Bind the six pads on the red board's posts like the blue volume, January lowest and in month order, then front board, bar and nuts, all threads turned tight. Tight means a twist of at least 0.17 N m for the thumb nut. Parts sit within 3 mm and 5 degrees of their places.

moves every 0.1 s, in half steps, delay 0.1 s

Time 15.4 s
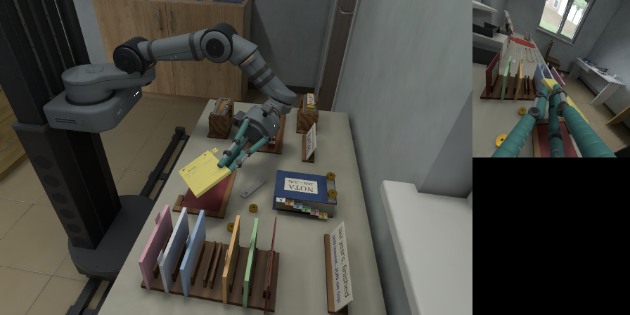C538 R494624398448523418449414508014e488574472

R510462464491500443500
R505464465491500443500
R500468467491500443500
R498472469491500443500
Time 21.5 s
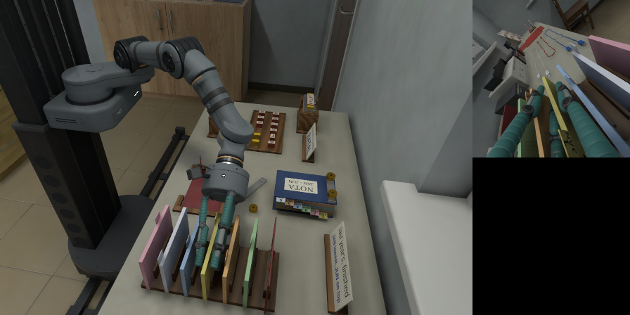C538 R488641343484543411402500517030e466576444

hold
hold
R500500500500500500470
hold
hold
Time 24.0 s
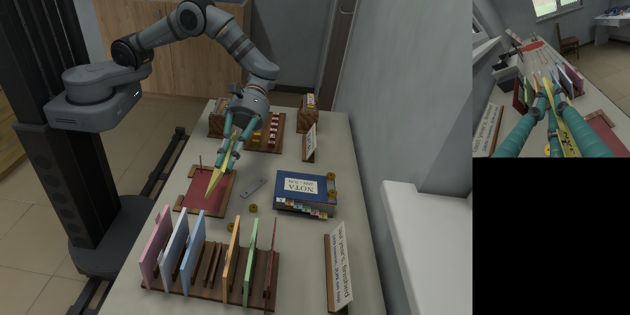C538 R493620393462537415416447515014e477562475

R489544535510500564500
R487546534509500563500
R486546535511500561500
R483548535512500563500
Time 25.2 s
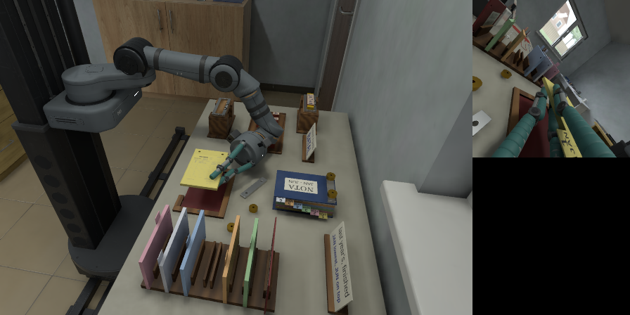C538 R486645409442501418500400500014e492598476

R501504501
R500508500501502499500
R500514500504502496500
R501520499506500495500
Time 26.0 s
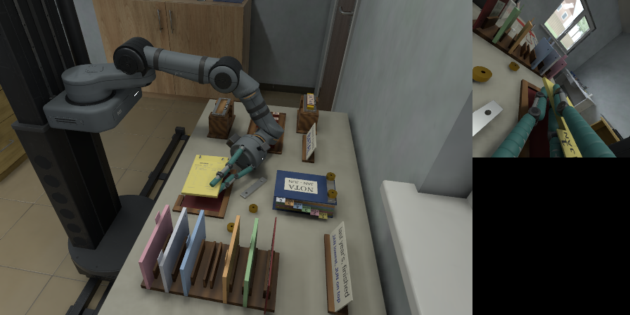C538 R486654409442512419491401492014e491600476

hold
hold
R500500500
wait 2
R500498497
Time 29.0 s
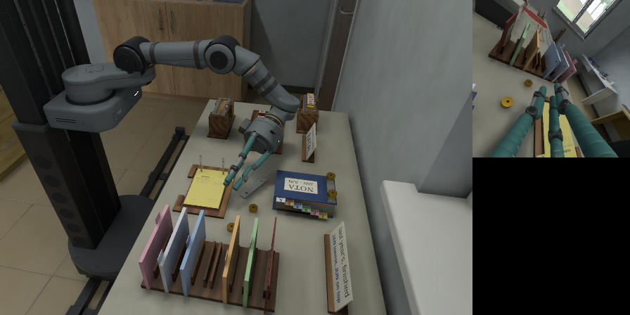C538 R496640402448535422465408482021e490583473

R438464440482512443500
R438468440482510443500
R438468440482510443500
R438466440482510443500
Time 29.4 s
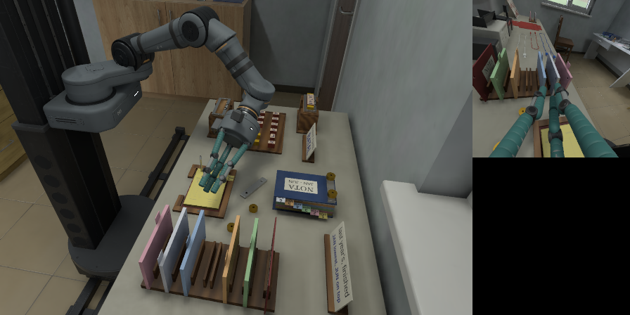C538 R481631387462546420425434499021e470559469

R440468438482512443500
R441466437482512443500e420468493
R440466436482510446500
R439472429483510447500
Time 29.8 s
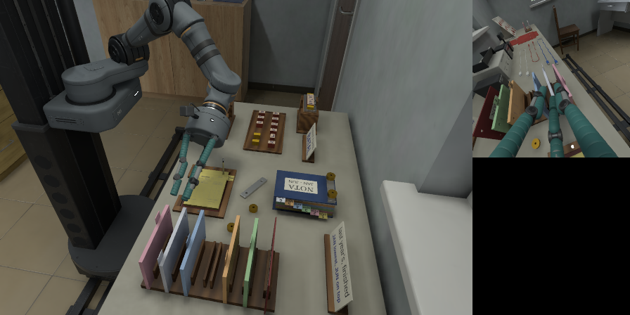C538 R469624374474548416406468511021e456552467

R443484422485510451500
R459500426488506467500
R475512441493502484500
R490512466497502494500
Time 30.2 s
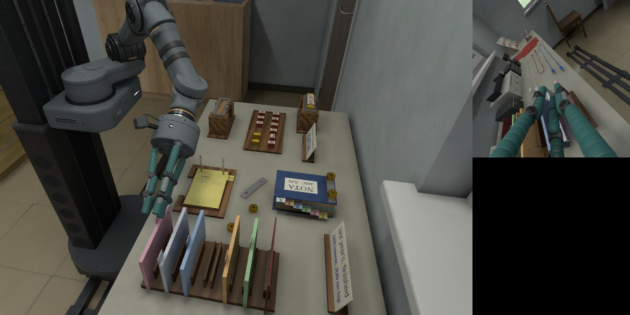C538 R458622357484547413402499517021e443553460

hold
hold
hold
R498520486500500500509
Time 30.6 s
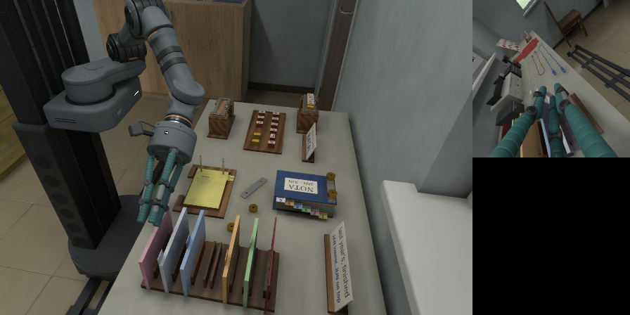C538 R458623356484546413402500518021e443553459

R497544470
R496558463
R494562462
R493556466
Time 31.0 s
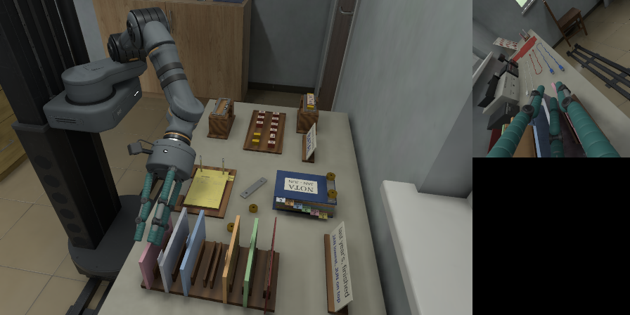C538 R457634348483547413402500519030e445563452

R497546473
R500526486
hold
R500498500
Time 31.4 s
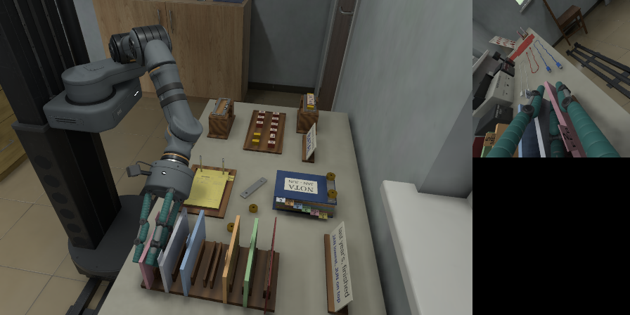C538 R456641345484546413402500518030e445568448

hold
R500502500500500500470
hold
hold
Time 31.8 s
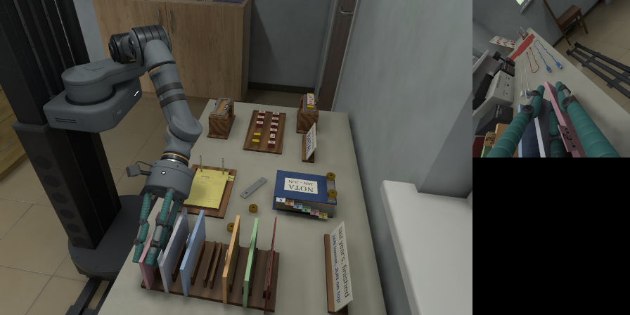C538 R456641345484546413402500518028e445568448

hold
hold
hold
hold
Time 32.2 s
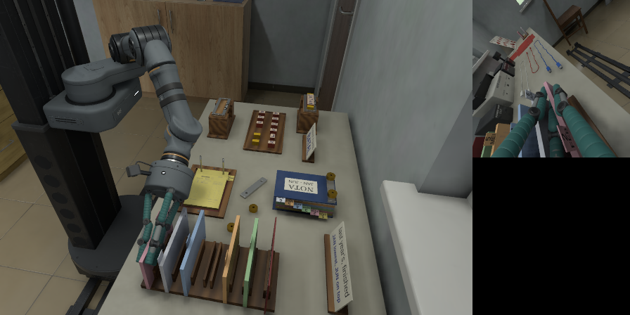C538 R456641345484546413402500518015e445568448

hold
R500496500
R501478504
R502456511
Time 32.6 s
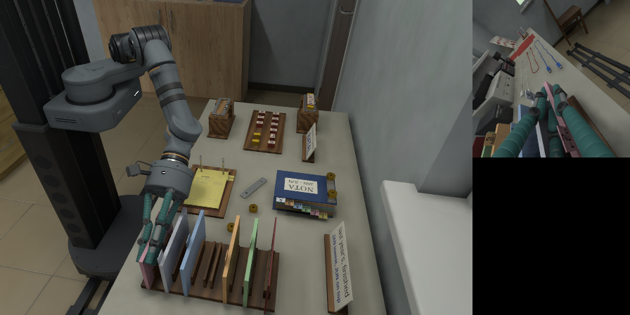C538 R456639345484546413402500518014e445567449

R505432523
R507420537500500503500
R519432559504500519500
R531456575506500536500e538468544
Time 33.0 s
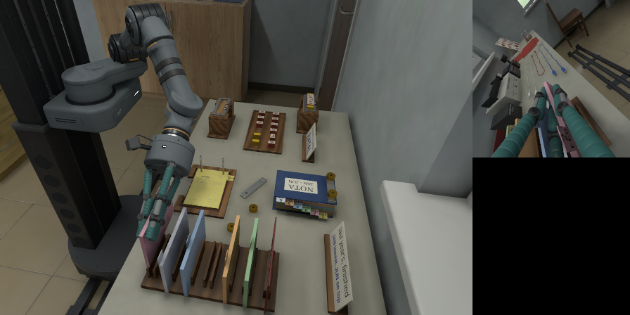C538 R459624353482546413402494517014e445554457

R540486575508502550500
R541508568509502557500
R540522564511502558500
R540524564511500558500
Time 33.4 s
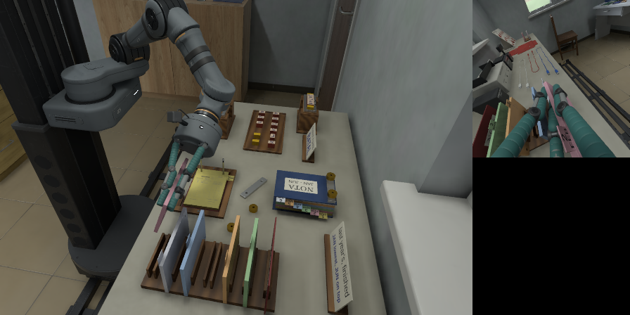C538 R466623367467542416410460516014e455554461

R539524565511500558500
R537526564511500558500
R536528562511500558500
R533528562511500558500
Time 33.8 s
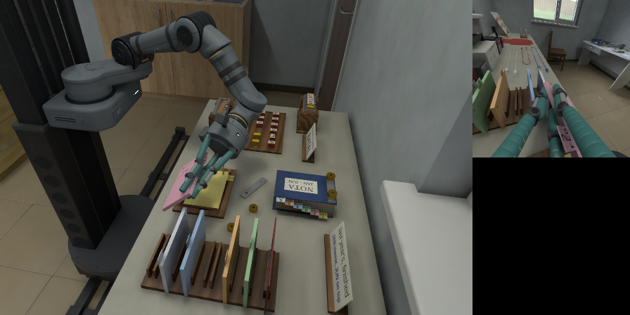C538 R476629383449528419440420510014e476568465

R532528563511500558500e557580520
R530528565511500558500
R529534566509500557500
R526538560509498554500
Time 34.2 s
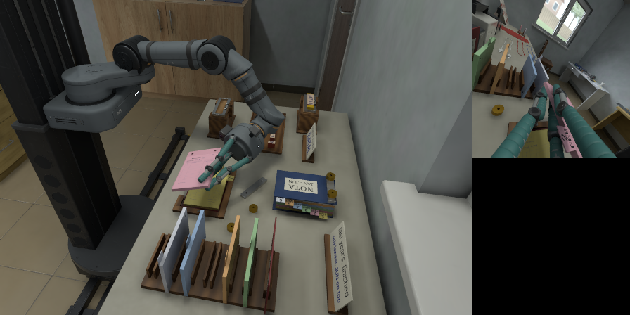C538 R483636398440510421480402503014e488586469

R517546542507498540500
R508546520503500521500
R501530507
R500510500
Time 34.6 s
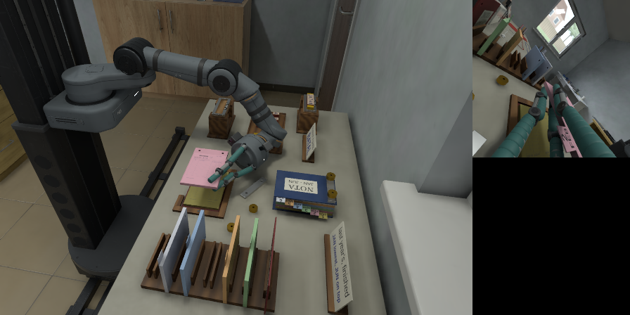C538 R485644404439500421500400500014e491599471

hold
hold
R500502500
R499506501500502500500
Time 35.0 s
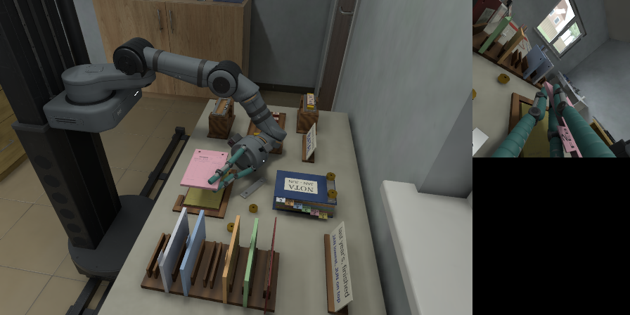C538 R485645404439501421499400500014e491601472

R500510503
R500516500501500499500
R501534499507500490500
R500548500512500483500
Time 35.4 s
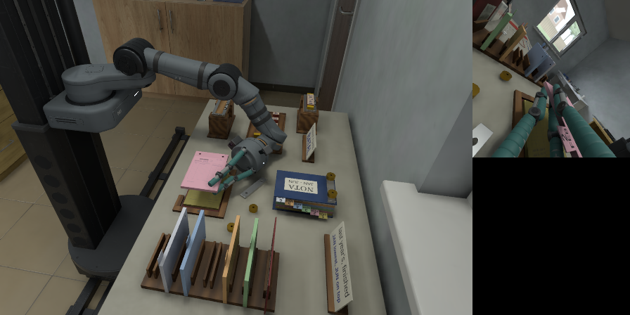C538 R485648404439502421498400499014e491603471

R501534501510500488500
R501512501
hold
hold
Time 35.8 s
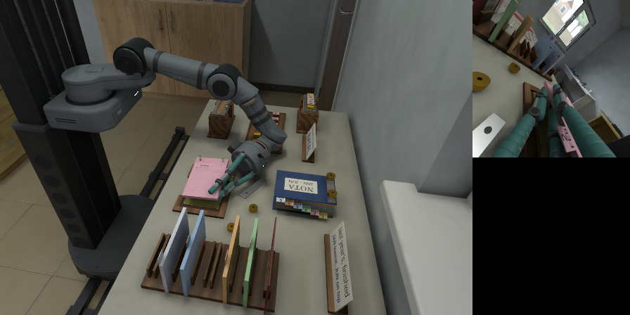C538 R485654405439511422491401494014e491603472

R500510500503500497500e496506504
R500518500504500493500
R500512500503500494500
hold
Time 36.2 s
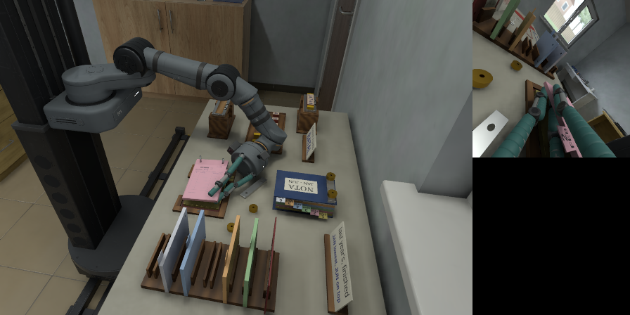C538 R485656405439514422488401491014e490603472

R500502500501500499500
hold
R500500500
R500500500500500500510
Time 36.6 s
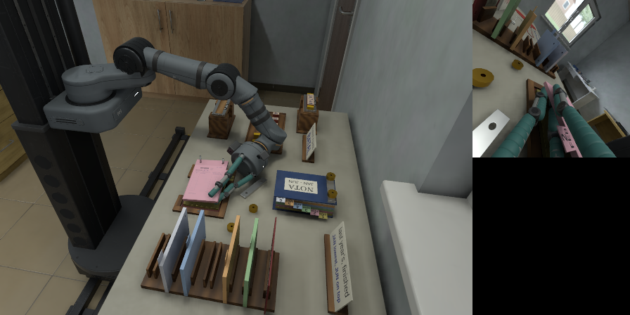C538 R485657405439515422487401491014e490603472

R500500500500500500507
hold
hold
R504500499
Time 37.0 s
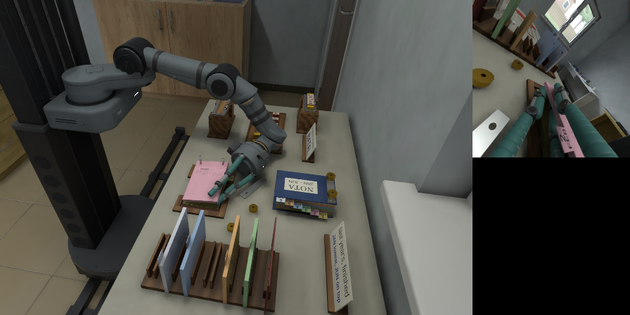C538 R485657405439515422487401491021e490603472

R523498495501494499500
R547498492506486497500
R560494491509484495500
R557482491512488492500
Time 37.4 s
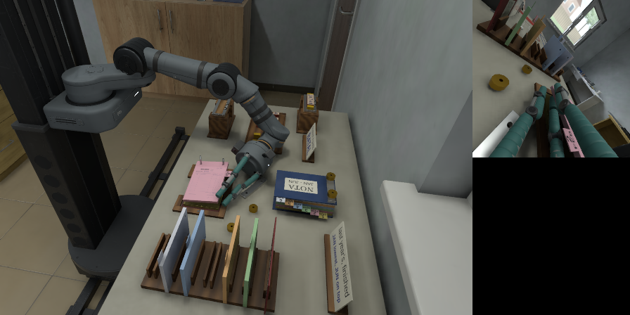C538 R494656403446519418486402486021e491602473

R540446487507492490500
R520414484499498487500
R512416469491504470500e483426494
R516436450488508451500e478442482
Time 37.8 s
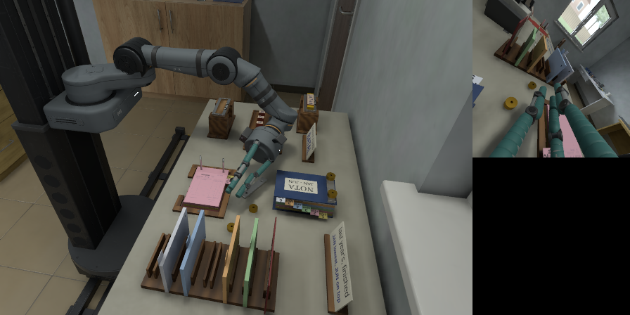C538 R500641399451527417473405485021e490587472

R518454440485508446500e478460477
R518466437484508444500
R518468440485508443500
R519468441485508443500
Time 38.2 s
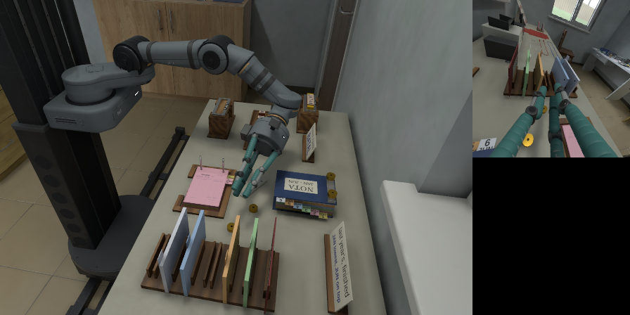C538 R504633387458536417439421497021e486581468

R518468440485508443500
R519468438485506443500e477490481
R519466438485506443500
R519466438484506444500
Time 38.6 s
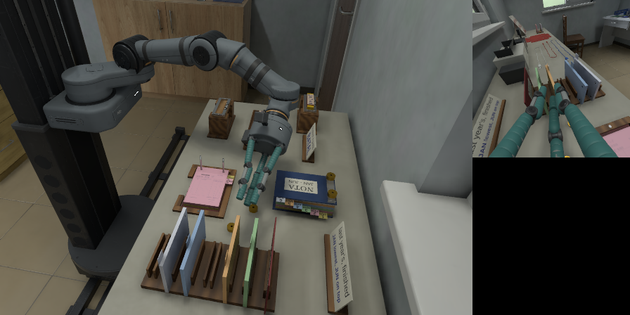C538 R508626373470543415411455509021e481576463

R517474427484508444500
R514484418486506447500
R506498424490504463500
R498510439494502481500
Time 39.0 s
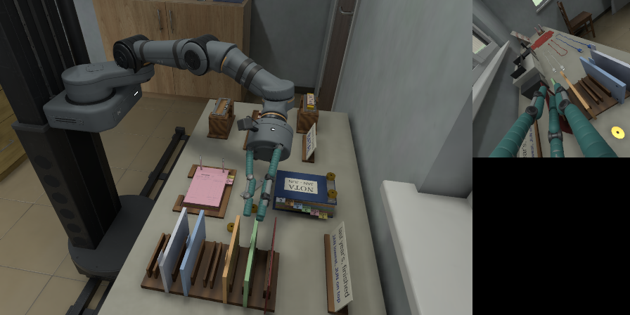C538 R511621355482543411402497518021e477578454

R501512466
R500506489499498499500
R500500500
hold
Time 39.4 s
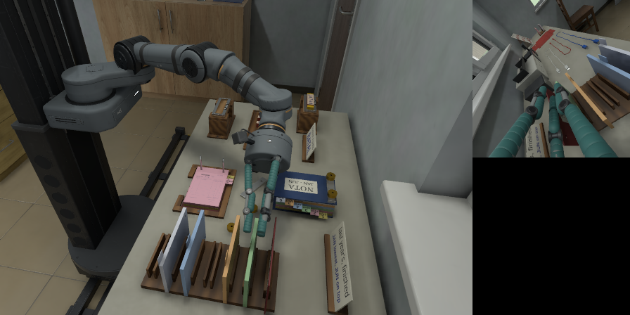C538 R511623351484542411402500518021e476580451

R500504497501500501509
R498524489e502522490
R494544476
R491560467
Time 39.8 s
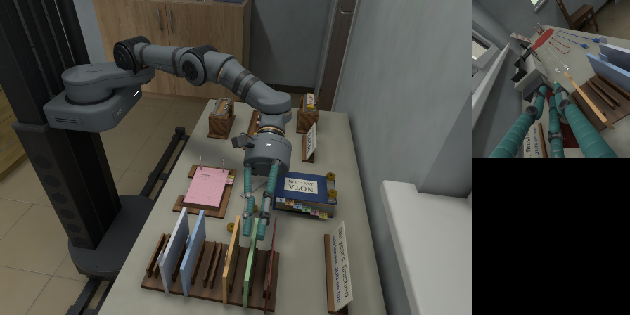C538 R510626349484543411402500518021e476582450

R493564463
R494558464500498497500
R495546472
R498526486
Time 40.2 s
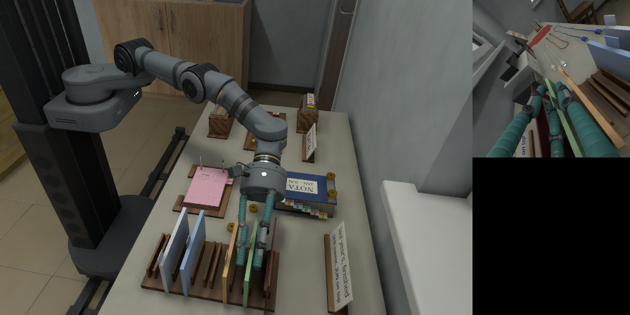C538 R509640341484543411402500518030e476593443

hold
hold
hold
R499500499500500500470
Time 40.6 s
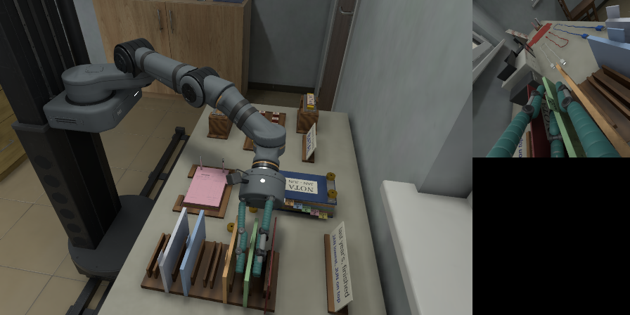C538 R509641340485543411402501517030e476593442

hold
hold
hold
hold
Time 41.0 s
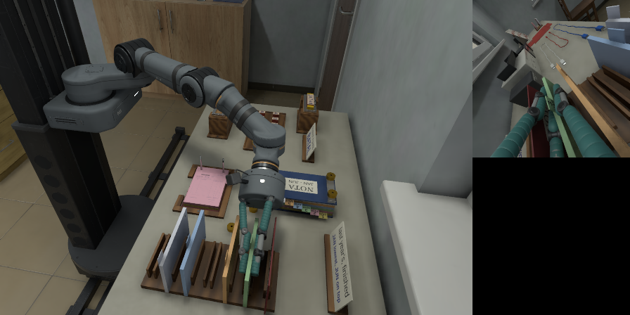C538 R508641340485542411402501517015e476593442

hold
R501496501
R501476504
R502452514
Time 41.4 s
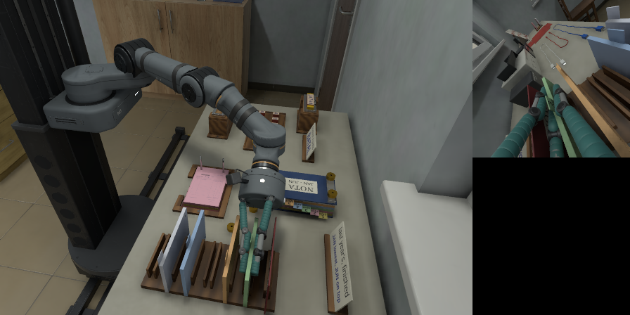C538 R509640340484542411402500517014e476593442

R507434540e497454535
R512428568e501450554
R518428595e503450571
R519436611
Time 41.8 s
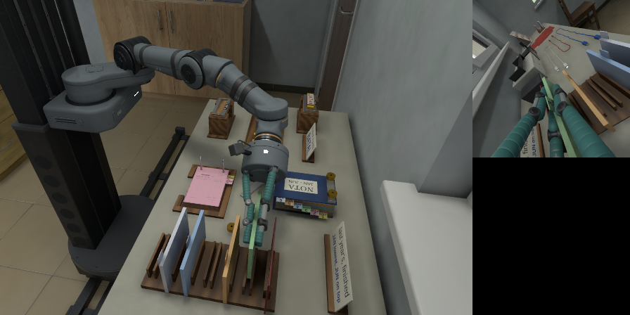C538 R511624354485543411401501517014e475581454

R519442617500502503500
R516446614501502510500
R499470602505502528500
R483498587508502547500
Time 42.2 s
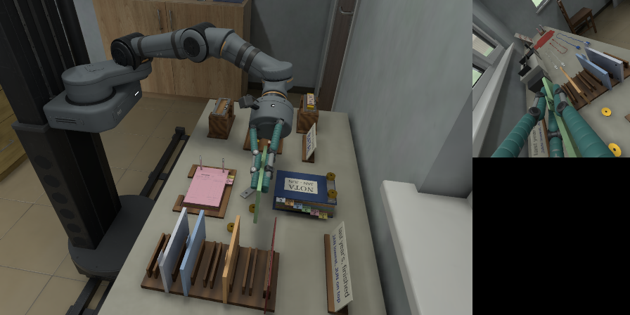C538 R514614376483542411401495516014e475572467

R472520564511502558500e532510520
R467532547512502563500
R462540538510502564500
R460544537510502564500
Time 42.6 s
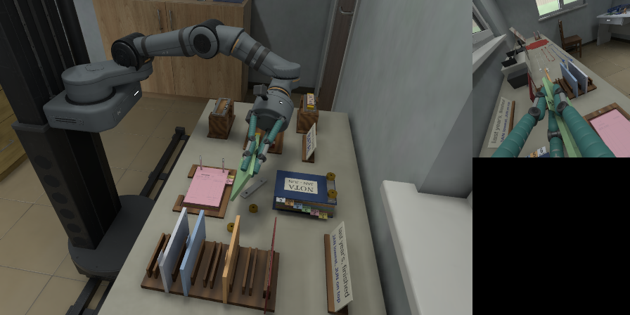C538 R508619390465538414413453514014e480572473

R459546538512500566500
R458546540512500566500
R455546539512500563500
R455546539511502561500e518556508
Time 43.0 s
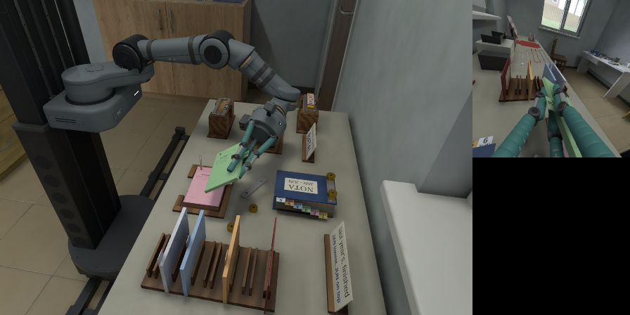C538 R497630399449521417451413508014e488582474

R453548541511502561500e514564512
R453550538511500561500
R461552531510500548500
R472550520506500533500
